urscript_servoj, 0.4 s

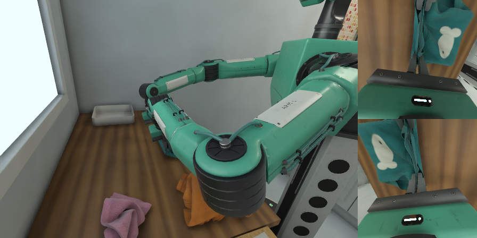R joints 80 -9 -98 50 99 -88 -70, 604 131 823, -27 -3 -96, 75 62 -23, 5. L joints 62 53 -75 107 85 -78 -3, 528 223 825, -8 -27 -96, -79 -57 22, 7. Torso joints 610. Base. Camera 326 786 1227, 26 -88 -41, -95 -31 8
servoj([1.3987, -0.1555, -1.7121, 0.8719, 1.7294, -1.5354, -1.2288]) # right
rq_move(244) # right
servoj([1.0740, 0.9217, -1.3055, 1.8657, 1.4772, -1.3591, -0.0456]) # left
rq_move(240) # left
set_torso([0.610])
set_base([0.000, 0.000, 0.0000])

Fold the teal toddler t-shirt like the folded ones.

servoj([1.3695, -0.2027, -1.7112, 0.7641, 1.7143, -1.5179, -1.2907]) # right
rq_move(250) # right
servoj([1.0615, 0.9111, -1.3134, 1.8171, 1.4561, -1.3476, -0.0825]) # left
rq_move(239) # left
set_base([0.000, 0.000, 0.0004])
